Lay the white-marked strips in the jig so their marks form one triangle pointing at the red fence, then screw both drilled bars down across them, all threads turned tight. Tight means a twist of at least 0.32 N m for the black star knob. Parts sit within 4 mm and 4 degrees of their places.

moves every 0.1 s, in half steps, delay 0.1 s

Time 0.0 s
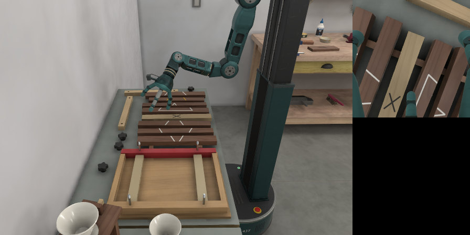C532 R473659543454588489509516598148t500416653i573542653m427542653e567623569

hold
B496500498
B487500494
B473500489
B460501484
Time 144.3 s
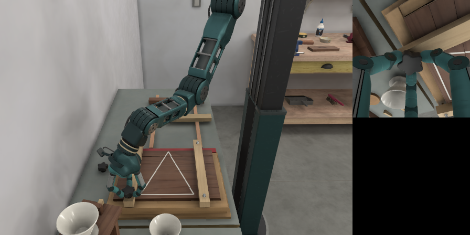C532 R463660398499600500590501545032t500476652i521512652m479512652e517602460

R500500498500580500500i485486491m516487491
R500498498502570500500i485486492m516487491
R498496500502552500500i485486492m516487491
R498494500500532500500i485486491m516487491
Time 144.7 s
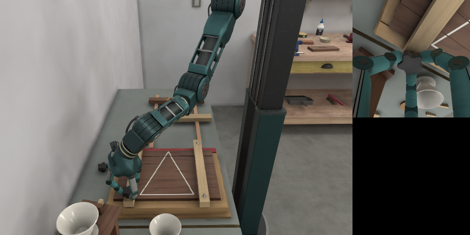C532 R463660398499600500600501493032t500476652i521512652m479512652e515595453

Ri485486491m516487491
Ri485486491m516487491
Ri485486491m515487491
Rt500516492i485486491m515487491
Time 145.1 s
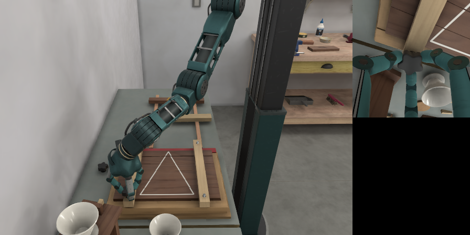C532 R463660398499600500599501484032t500476652i521512652m479512652e515594452

R500496500t500508496i492493496m508493496
Rt500500501i499500500m501500500
R500498500t500499500i501500500m499500500
Rt500499500i501501500m499501500
Rt500498499i501501499m499501499
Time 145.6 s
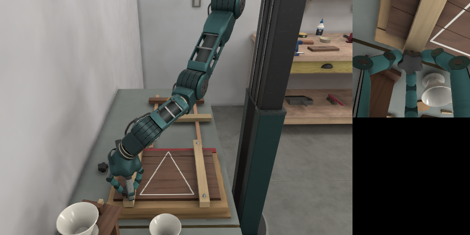C532 R463660398499600500599501484036t500474653i523513653m477513653e515593451

Rt500498499i502501499m498501499
Rt500492500i507504500m492504500
Rt500487500i512507500m488507500
Rt500483500i515508500m486508500
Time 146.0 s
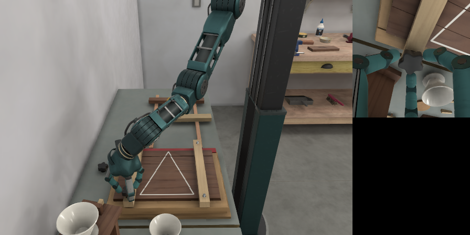C532 R463660398499600500599501484047t500469652i527516652m473516652e515593451

Rt500483500i515509500m485509500
hold
hold
Rt500498500
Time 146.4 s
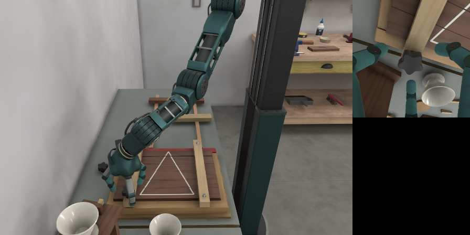C532 R463660398499600500599501484083t500450652i543525652m457525652e515593452

hold
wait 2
R522496496500500498500
R539494492
R538496495
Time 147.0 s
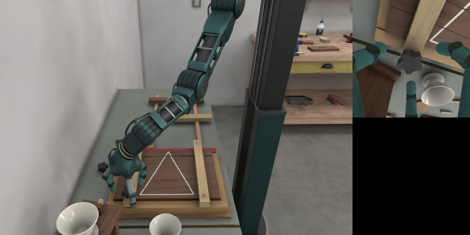C532 R466659398500600500599500484086t500449652i544526652m456526652e517595452

R524498500
R515498509
R512500519
R522502526t500503500
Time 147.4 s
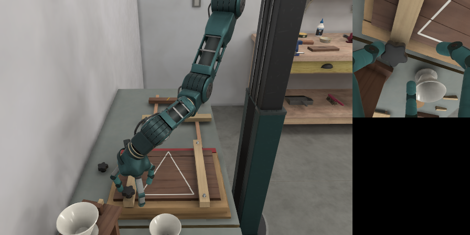C532 R471659398500600500599500484088t500446652i544526652m456526652e519597453

R536500525t500504500
R549500506t500505500
R550502481t500506500
R534500455t500507500
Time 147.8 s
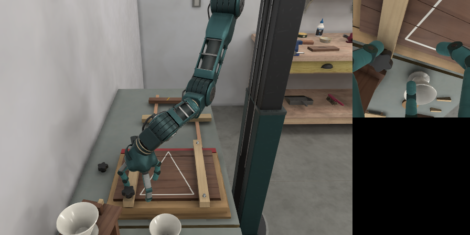C532 R477659402500600500599500483089t500445653i544526652m456526652e524603458

R510500433t500508500
R476502432t500502500
R452502456t500497500
R445500497t500496500
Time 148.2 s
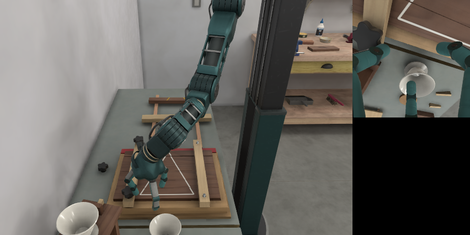C532 R480659392500600501599500483082t500455652i544526652m456526652e523596450

R453498530t500494500
R475498552t500493500
R499500560500502500500t500495500
R529502550t500499500
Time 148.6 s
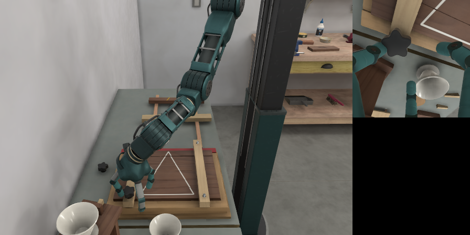C532 R470659395500600500599500485087t500448652i544526652m456526652e519595451

R547500530
R552502499t500503500
R546502472t500505500
R523500448t500507500
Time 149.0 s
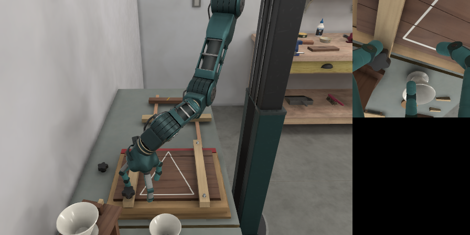C532 R478659402500600500599500483090t500443652i544526652m456526652e524603458

R499498430t500509500
R469498431
R448502463
R444502505t500494501
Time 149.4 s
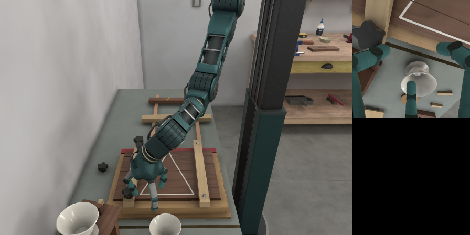C532 R478659391500600500599500483081t500456652i544526652m456526652e521592447

R455500540t500492501
R479500560t500491501
R506500566t500494500
R536500547t500499500
